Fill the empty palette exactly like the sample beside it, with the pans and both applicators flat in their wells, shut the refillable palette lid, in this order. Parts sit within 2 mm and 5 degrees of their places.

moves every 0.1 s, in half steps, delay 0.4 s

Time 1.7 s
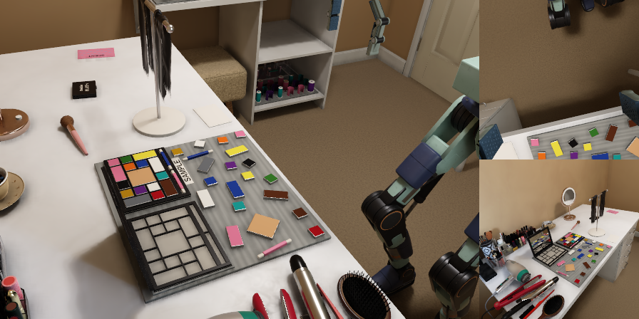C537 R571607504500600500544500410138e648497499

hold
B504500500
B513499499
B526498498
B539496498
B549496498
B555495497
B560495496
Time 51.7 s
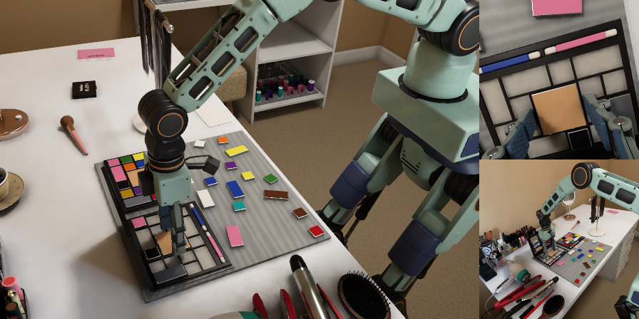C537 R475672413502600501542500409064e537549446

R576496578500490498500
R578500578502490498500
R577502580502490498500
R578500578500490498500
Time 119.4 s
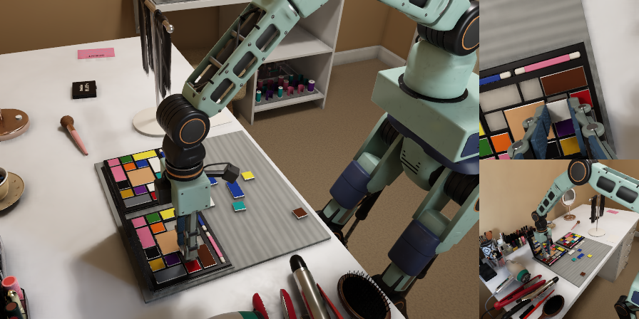C537 R483671403501600500542500409026e542546438

hold
R500502500
hold
hold
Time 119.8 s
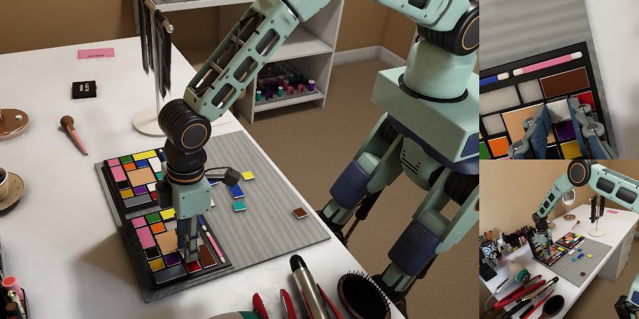C537 R483673404500600500542500409026e541547438

R500500500500500500511
hold
hold
hold
R500498500
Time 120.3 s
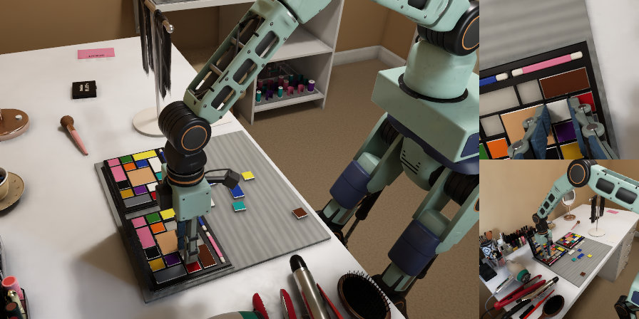C537 R483674404500600500542500409026e541548438

R502488500
R501474506
R505470529
R508472560500498500500
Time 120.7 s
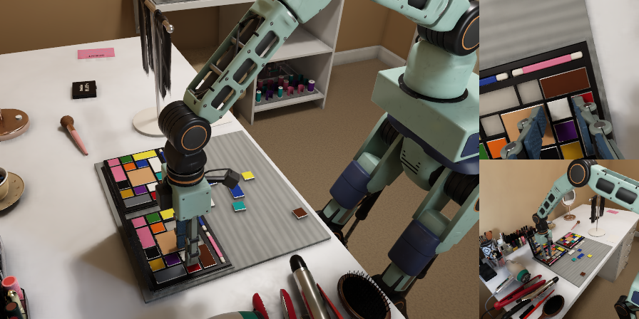C537 R483674404500600500542500409037e541547438

R512482592
R515492612500498498500
R518498621
R519502625502498498500
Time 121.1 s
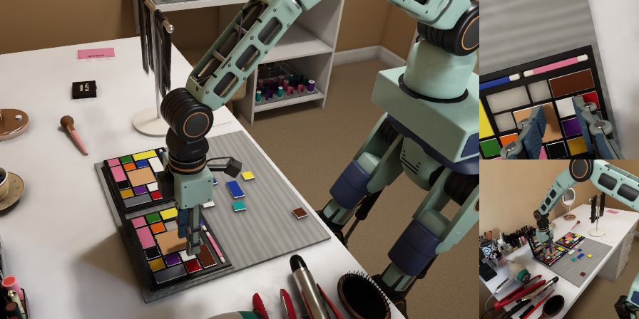C537 R485668410500600500542500409037e543540442

R519504623
R518504619
R515504600500498500500
R511506575
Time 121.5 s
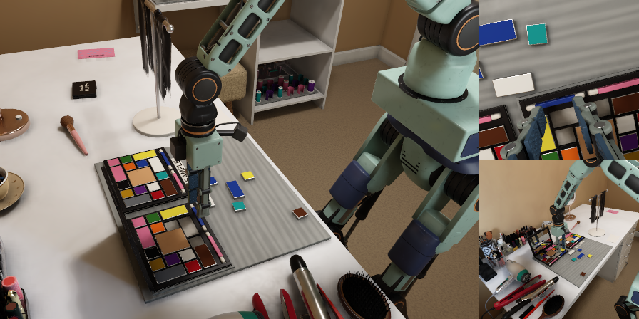C537 R488667436500600500544500410037e543532456

R508508548
R503510527
R502508513502500498500
hold
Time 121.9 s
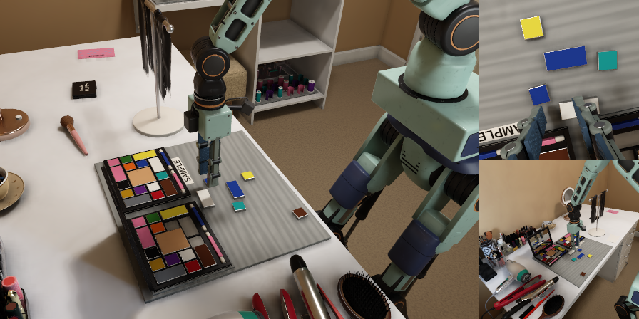C537 R492668458500600500545500411037e543528469

hold
hold
R500514500
R500528500
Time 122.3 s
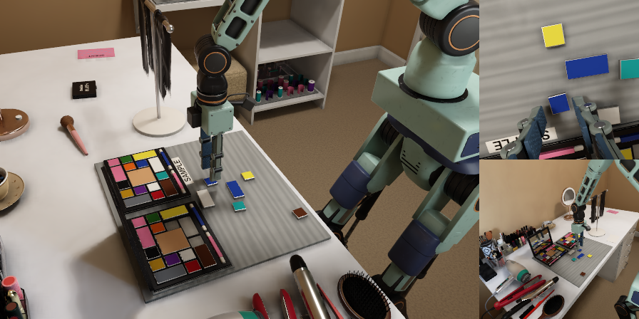C537 R493669462501600501545500411037e543528471

R498528500
R498520500
R500512500
R500510500
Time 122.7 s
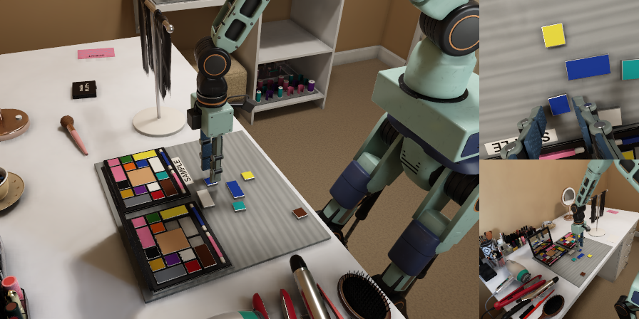C537 R493672462501600501545500411037e541530470

hold
hold
hold
R502500500500500500486
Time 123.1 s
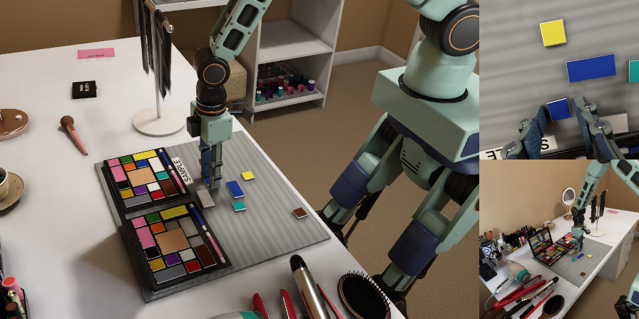C537 R492676462501600501545500411037e540533470

hold
hold
hold
hold
hold
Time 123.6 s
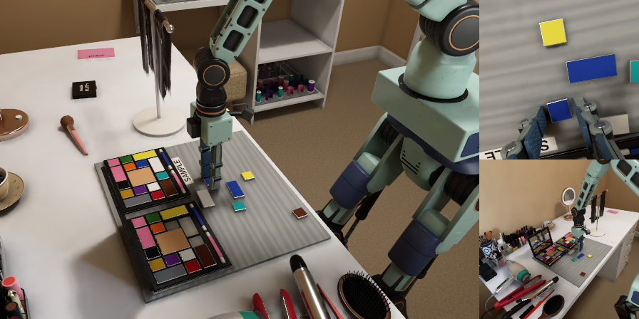C537 R493676462501600501545500411034e540533470

R500492500500500500496
R498480500
R494468487
R485464467e511488494
R470468440500502500500e504500476
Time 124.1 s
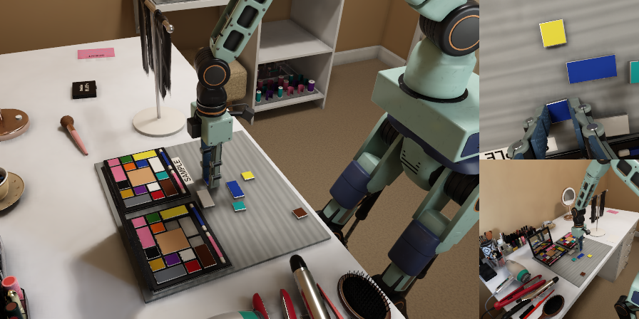C537 R493675462501600501545500411026e540532470

R456480413
R449494396500502500500
R446502391500502500500
R452504402
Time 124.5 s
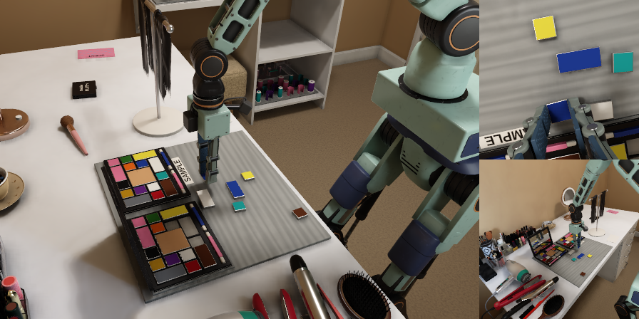C537 R489668455500600501544500410026e542530468

R461506422498502502500
R473510447
R485516471
R494514489
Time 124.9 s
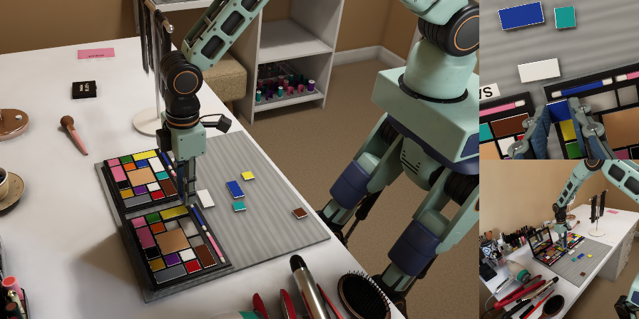C537 R478668432502600501543500410026e538540455

R497506495
hold
hold
hold
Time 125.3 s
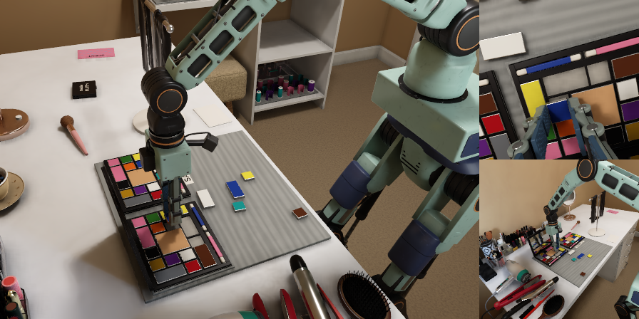C537 R474670425501600500542500409026e536546451

R502506500
R502512500
R502514500502502500500
R500510500
R500508500500500500500
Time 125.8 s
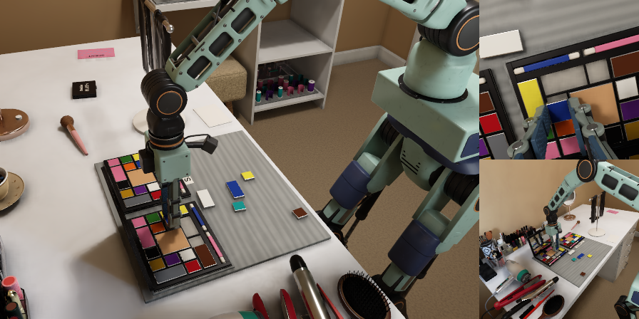C537 R473671424501600500542500409026e536546451

hold
hold
R500500500
hold
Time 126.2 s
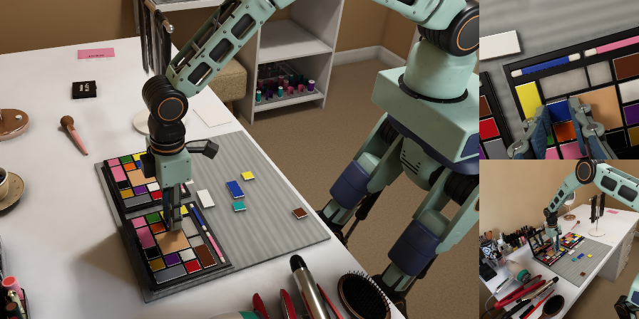C537 R474674424501600501542501409026e536548450

hold
R500500500500500500511
hold
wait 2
R500494500
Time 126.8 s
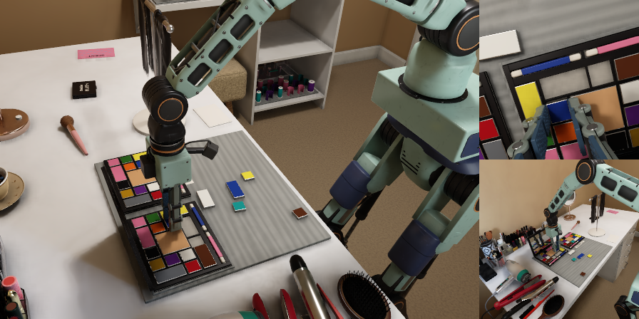C537 R474674424501600501542500409026e536548450

R500480500
R508472503500490500500
R521474510500474500500
R535480518500458500500
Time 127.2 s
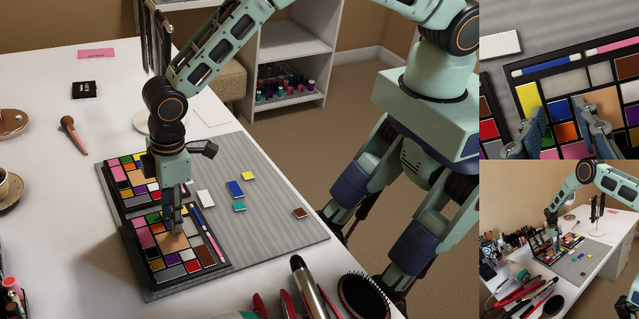C537 R474674424501600501542500409037e536548450

R551486523500446500500
R560492529500438498500
R562498529500434498500
R562500529500434498500
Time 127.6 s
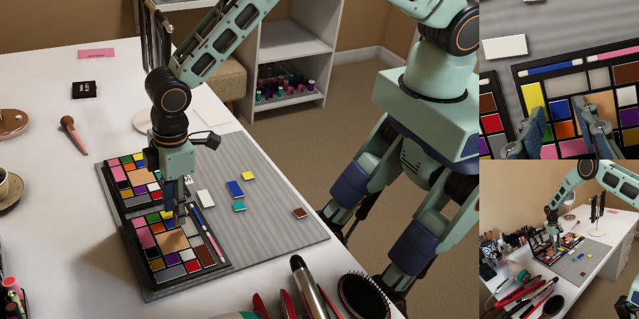C537 R477668426500600501554500416037e538540453

R562502529500436500500
R562502529500436500500
R562504529500434498500
R554506526500438498500
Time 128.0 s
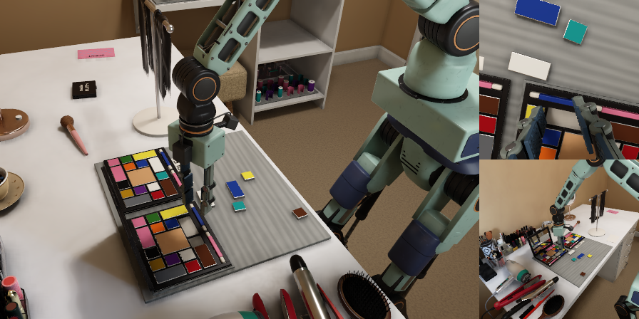C537 R490667432500600501587500450037e542531461

R545506520500446498500
R530506513500458498500
R517510509500470500500
R509508506500482500500
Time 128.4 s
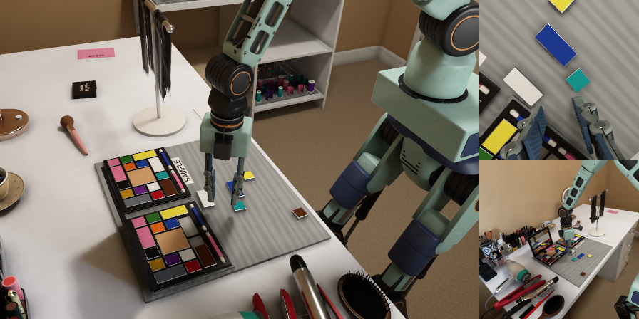C537 R504667438500600500600500498037e546525468

R504504501
hold
hold
hold
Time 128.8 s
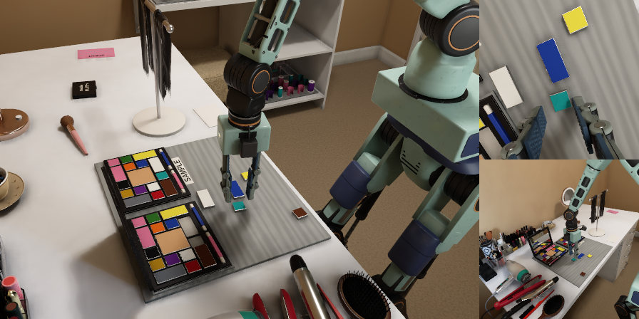C537 R509669441499600500596501527037e546525470

R500514500
R500526500502500500500
R498528502
R498520502
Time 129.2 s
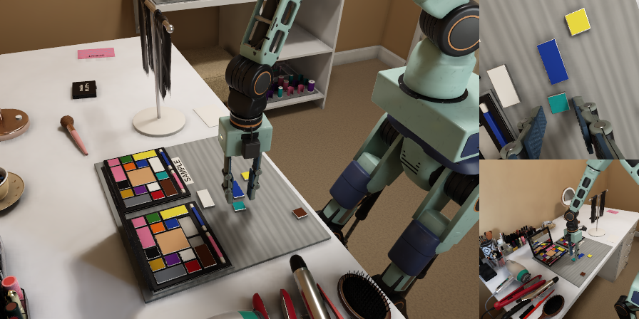C537 R510669441500600500596500528037e546525470

R500514500
R500508500
R500504500
hold
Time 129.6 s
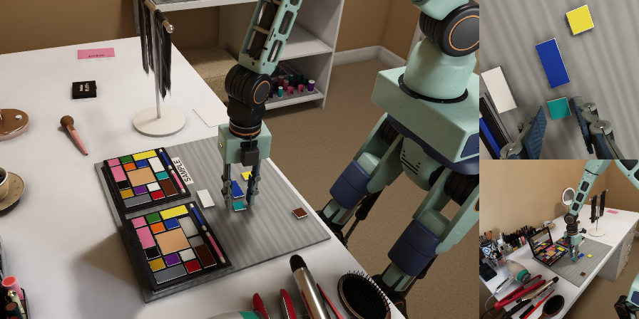C537 R510675441500600501596500528037e543528468

hold
R502500500500500498486
hold
hold
hold
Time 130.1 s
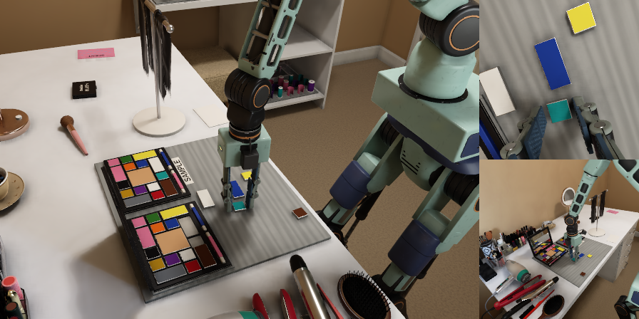C537 R510676441500600501596500528037e543529468

R500494500
R500480500500500500496
R497470495500510500500
R490468488500526500500
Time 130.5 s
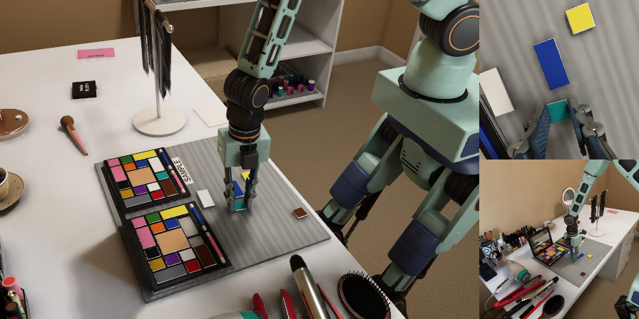C537 R510676441500600501596499528026e542529468

R480474476500542500500
R468480462500554500500
R462486453500562500500
R460492450500564500500
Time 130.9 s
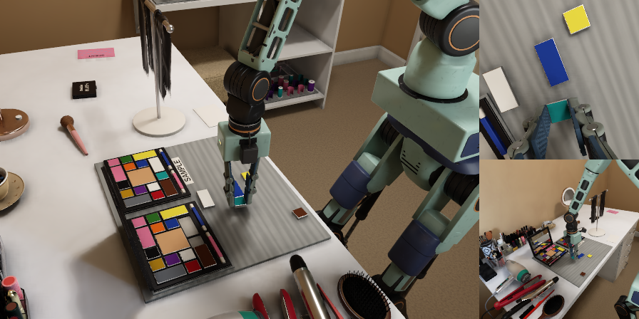C537 R509670440500600501598499519026e545526468

R460498448500566502500
R460500448500566502500
R458502450500566502500
R458504450500564502500
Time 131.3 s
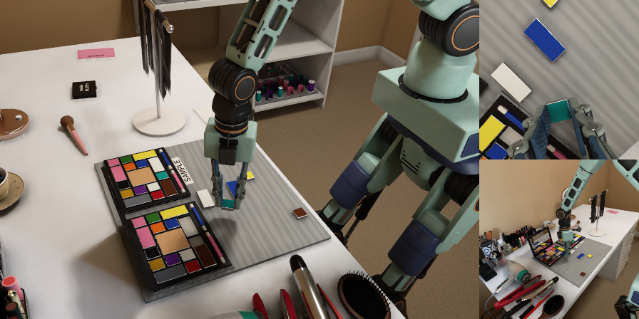C537 R501667431501600501597499474026e545528460

R465508455500560500500
R474508465500554500500
R480510476500544502500
R490512488500530502500
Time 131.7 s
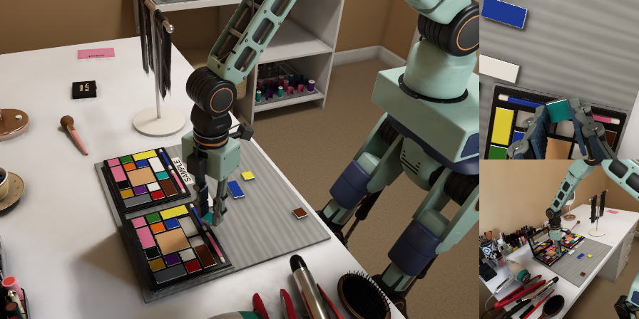C537 R492668419501600501572500430026e544535450

R496510497500518500500
hold
hold
hold
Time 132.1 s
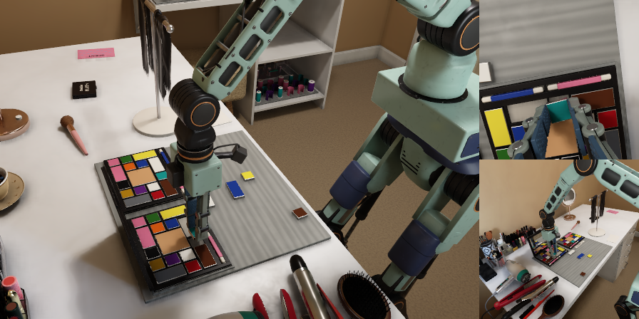C537 R487670414501600501545500411026e543540444

R500506500
R500514500
R500516500
R500512500500502500500
R500506500
